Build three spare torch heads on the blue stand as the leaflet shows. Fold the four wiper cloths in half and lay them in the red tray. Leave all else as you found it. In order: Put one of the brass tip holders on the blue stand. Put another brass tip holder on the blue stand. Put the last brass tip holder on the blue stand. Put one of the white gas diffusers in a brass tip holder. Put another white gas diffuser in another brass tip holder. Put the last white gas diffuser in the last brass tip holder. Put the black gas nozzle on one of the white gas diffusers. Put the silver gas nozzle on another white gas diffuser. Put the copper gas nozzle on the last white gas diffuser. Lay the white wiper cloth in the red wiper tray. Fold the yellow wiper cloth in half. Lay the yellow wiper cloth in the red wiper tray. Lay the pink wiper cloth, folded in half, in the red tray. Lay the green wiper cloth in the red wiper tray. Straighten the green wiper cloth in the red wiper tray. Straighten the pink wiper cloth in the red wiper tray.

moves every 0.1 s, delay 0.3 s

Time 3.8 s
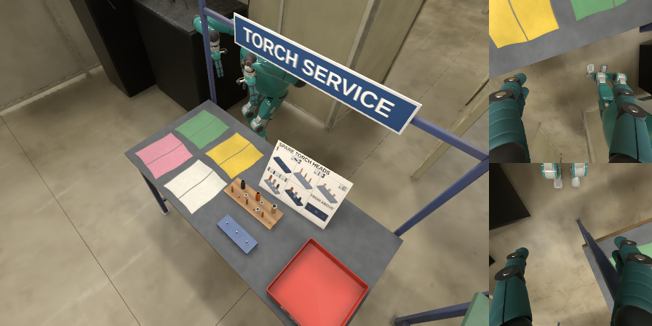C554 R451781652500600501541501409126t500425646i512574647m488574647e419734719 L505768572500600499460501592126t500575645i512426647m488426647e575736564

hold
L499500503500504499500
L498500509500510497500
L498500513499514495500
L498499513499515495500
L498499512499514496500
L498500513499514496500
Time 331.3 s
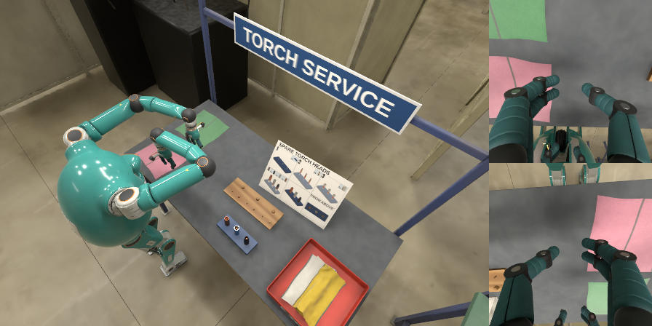C554 R395794460500600500429500571034t500474645i512525647m488525647e454733414 L427792493500600500571500430034t500526646i512475647m488475647e357736517

B500511500
B500509500
B500507500
B500506500
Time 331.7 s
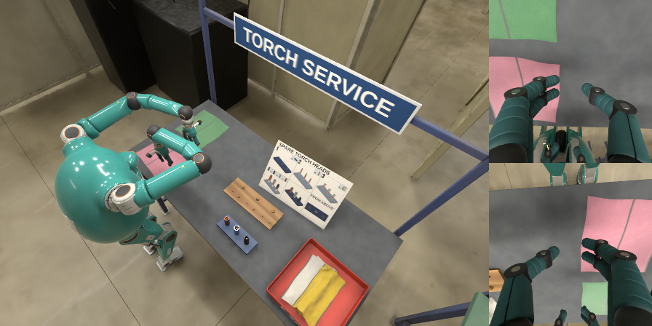C554 R391793465500600500429500571034t500474645i512525647m488525647e450733419 L423792497500600500571500430034t500526646i512475647m488475647e353736521

B500504500
B500503500
hold
hold
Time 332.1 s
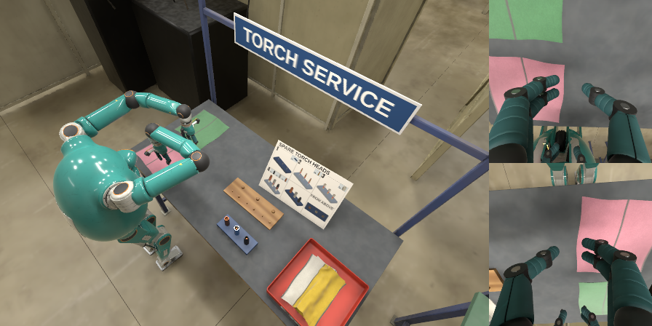C554 R388793467500600500429500571034t500474645i512525647m488525647e447733421 L420792500500600500571500430034t500526646i512475647m488475647e350736524

hold
R489503506t500498500i500502500m500502500 L490504505t500501500i500498500m500499500
R478507513500501500500 L480508512500501500500
R474510516i500501500 L476510515t500501500
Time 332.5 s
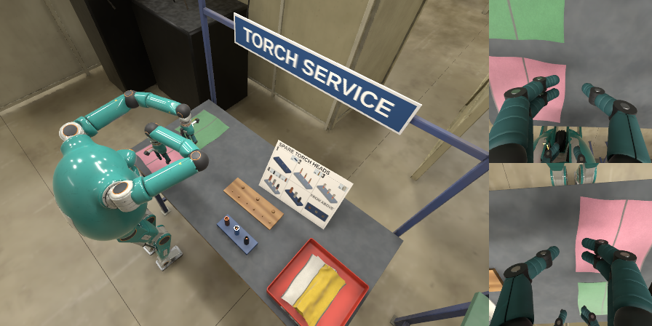C554 R388793468500600500429500571034t500474645i512525647m488525647e447733422 L420792500500600500571500430034t500526646i512475646m488475647e350736524

R475511515500501500500 L477510514500501500500m500499500
R476512514 L478512513500502500500
R477513514501501500500 L479513513
R477514514501502500500 L480515513500501500500
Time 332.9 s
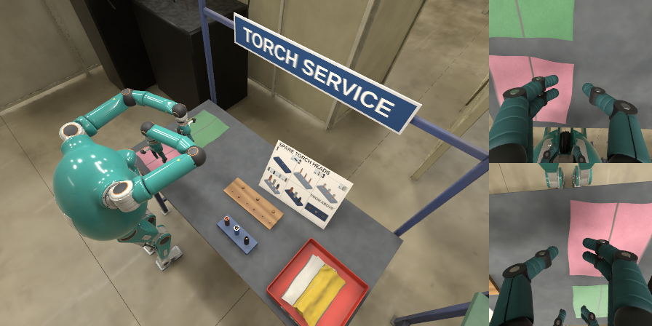C554 R380796472500600499430501571037t500472646i512526647m488527647e442734430 L413795504500600500570500429036t500527646i512474647m488474647e343738530

R478515514 L481515513500501500500
R479517514500501501500 L482516513500502500500
R480518513500502501500 L482518512
R481520513 L483520511501501501500
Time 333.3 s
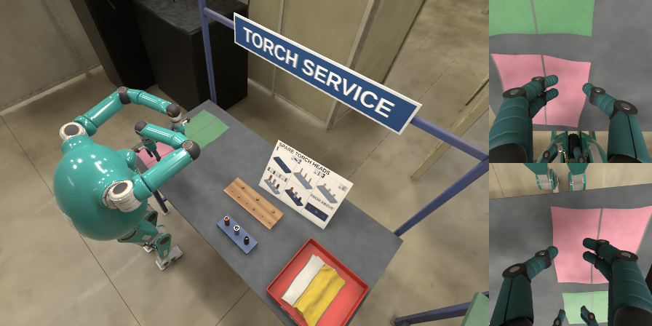C554 R370802478500600500431500573037t500472646i512526647m488527647e434738440 L404801510500600500569500427037t500527646i512474647m488474647e334741537

R482521513501501500500 L484521511501501501500
R484522512501502500500 L486521511500502501500
R486521511501502501500 L488520510
R492513507 L492513506
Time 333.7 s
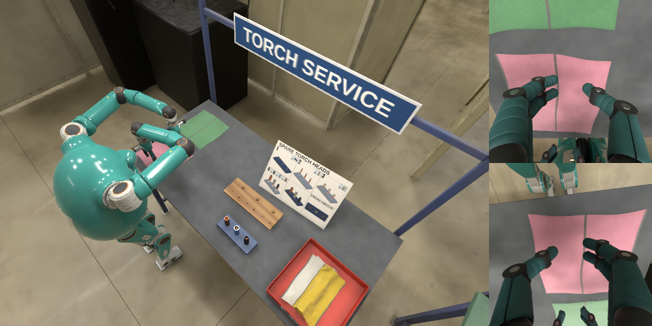C554 R360811485500600500433500574037t500472646i512526647m488527647e424745450 L395810516500600501567501426037t500527646i512473647m488474647e325745542

R498504502
hold
hold
R499508501 L500509502
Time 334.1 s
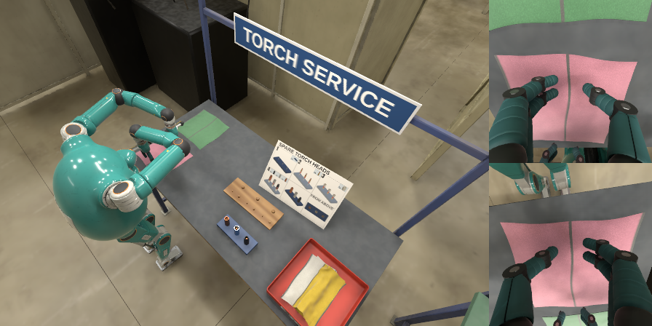C554 R355818489499600501434499576037t500472646i512526647m488527647e420749452 L391816520499600501566501425037t500527646i512473647m488474647e322748543

R498516502 L499516504
R498517502 L499517503500499500500
R499513501 L500513502
R500510500 L500510501
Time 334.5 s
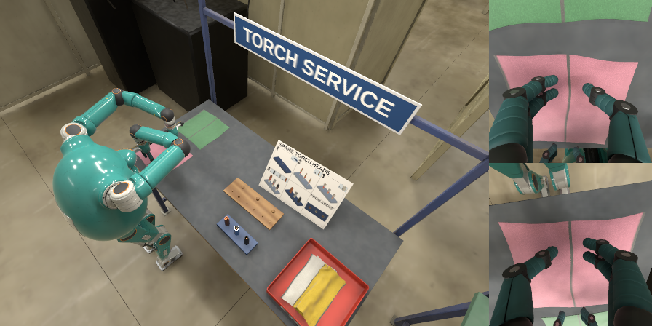C554 R355821489499600501434499575037t500472646i512526647m488527647e420751452 L391819520499600501566501425037t500527646i512473647m488474647e322750543

R500507500 L500507500
R500504500 L500504500500499500500
hold
L500501500500500500500
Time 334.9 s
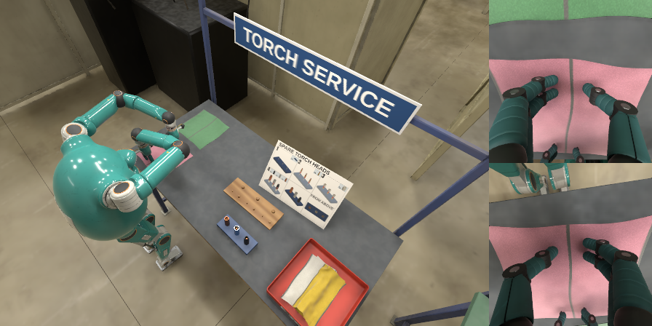C554 R354826490499600501434499575037t500472646i512526647m488527647e419754452 L390824521499600501567501425037t500527646i512473647m488474647e322753543

hold
Rt500503500i500498500m500497500 Lt500498500i500502500m500502500
R500502500t500505499i500496499m500496499 L500502500t500495499i500503500m500504500
Rt500512497i500491498m500491498 Lt500489497i500507498m500508498
Rt500520493i500484495m500484495 Lt500482494i500514497m500514496
Rt500521492i500481495m500483495 L500502499t500481492i500517495m500517494
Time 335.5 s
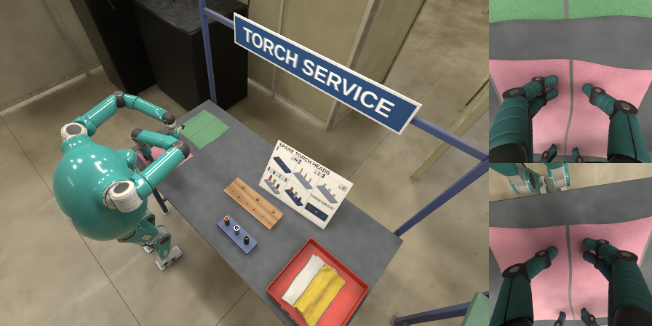C554 R354826490499600501434498575037t500472646i512526647m488526647e419754452 L390825521499600501567502426035t500526646i512474646m488474647e322753543

Rt500513495i500486496 Lt500487495i500512497m500514496
Rt500487506i500509504m500509504 Lt500497500i500506499m500505500
Lt500517507i500490504m500489505
R500500500t500487506i500509504m500509504 Lt500515507i500491504m500490505
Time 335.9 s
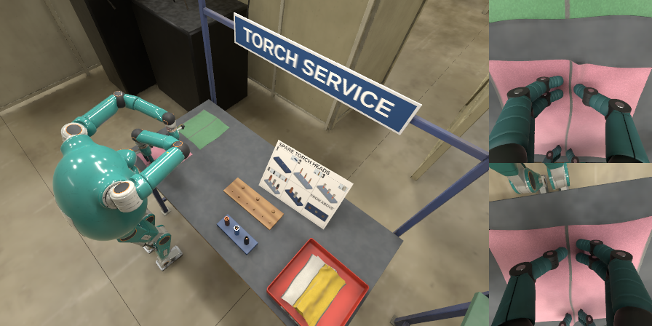C554 R354827490499600501434499575005t500490640i512513643m488512643e419754452 L390825521499600501567502426009t500510640i512484644m488485643e322753543

Ri500504502m500504502
Rt500496502i500502501 Li500496502
Lt500504502m500497501
Rt500496502i500503501m500502501 Lt500505502i500496502m500496501
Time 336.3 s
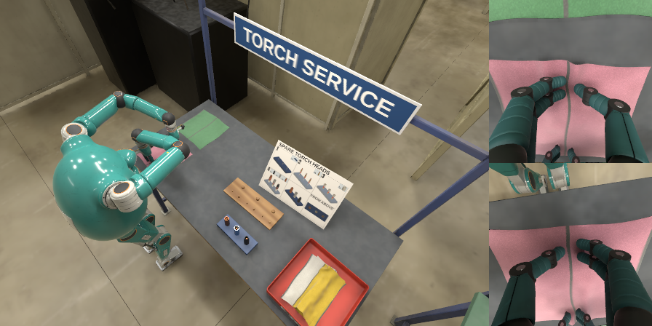C554 R354826490499600501434498575019t500482644i512518646m488518646e419754452 L390825521499600501567501426016t500517644i512483645m488483646e322753543

Rt500495502
Lt500506502
R500500500t500494502 Lt500499500i500500501m500501500
R500495500m500503501e499493502 Lt500494498i500503499m500504499
R500492500499500499500t500486501i500509500m500509500 Lt500488496i500507498m500508498
R501492500t500489499i500509499m500510499 Lt500484493i500512496m500513496
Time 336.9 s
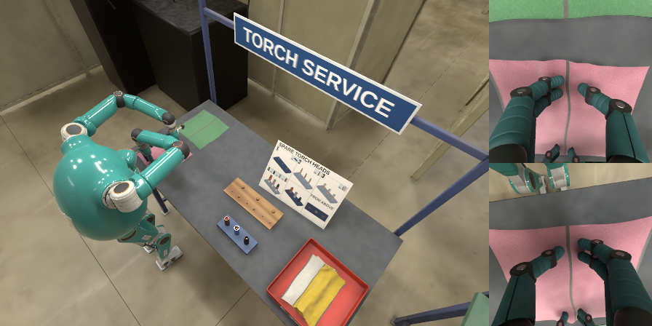C554 R354826490499600501434499575020t500482645i512519647m488518647e419754452 L390825521499600501567501426021t500520646i512483646m488481646e322753543

R500494500500500500500t500494498 Lt500487494m500512496
Rt500500499m500504500 Lt500493498m500507498
Rm500501500 Lt500500502i500503500m500501501
Rt500501500 Lt500500502i500504500m500501501
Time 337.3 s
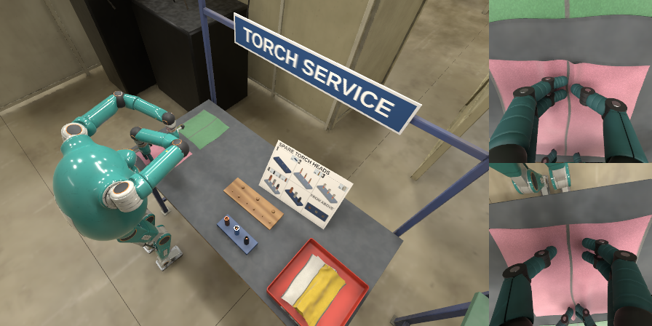C554 R354823490500600500434500575042t500469646i512527646m488528647e419751453 L390825521499600501567502426000t500505640i512490644m488492643e322753543

Lt500491496i500510496m500508497
Lt500485492i500514494m500512495
Lt500485492i500514494m500512495
Lm500511495
Li500513495m500511495
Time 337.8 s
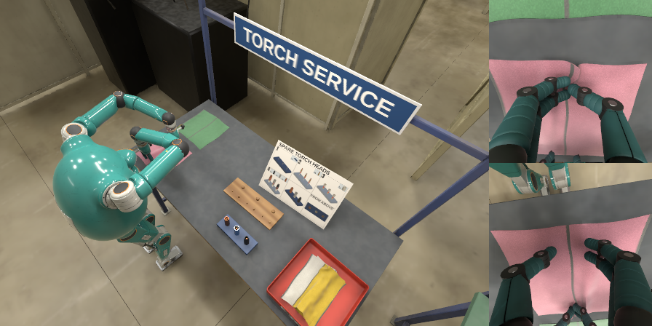C554 R354823490500600500434500575042t500470645i512529646m488529647e419751453 L390825521499600501567502426000t500504641i512493644m488494644e322753543

Lt500488493m500512495
hold
Li500512494
R501501500500499500500 Lt500487492m500512494
R502504502500497500500
R503507504500495500500
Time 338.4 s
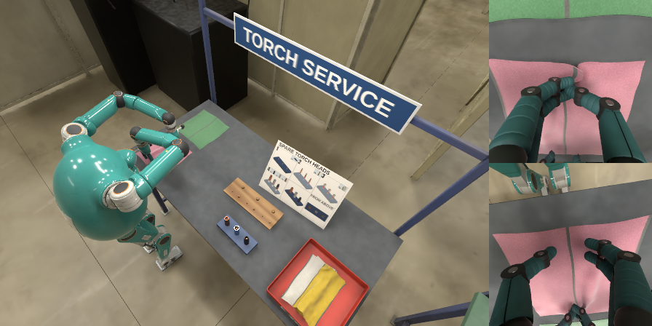C554 R354823490500600500434500575042t500470645i512529646m488529647e419751453 L390825521499600501567502426000t500500640i512497643m488497644e321753543

R502507503
R501506501
R500505500 Lm500513494
R500504499 Lt500488493
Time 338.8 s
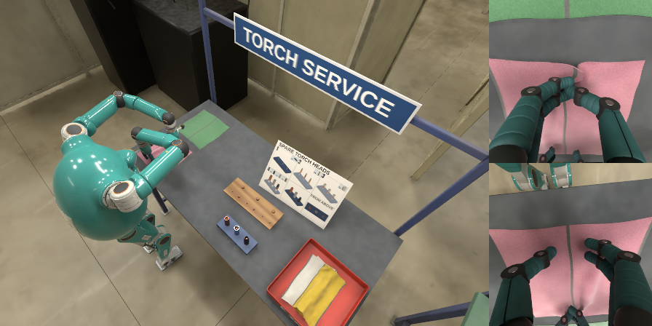C554 R355825491500600500431500572042t500470645i512529646m488529647e419752453 L390825521499600501567502426000t500499640i512499643m488497644e322753543

Li500510495
Rt500502500i500499500m500498500 Lt500487493i500510495
Rt500509498i500494499m500493499
R500502500t500515496i500489498m500488497 Li500511495
Rt500516496i500488498m500486497 Lt500487492m500514493
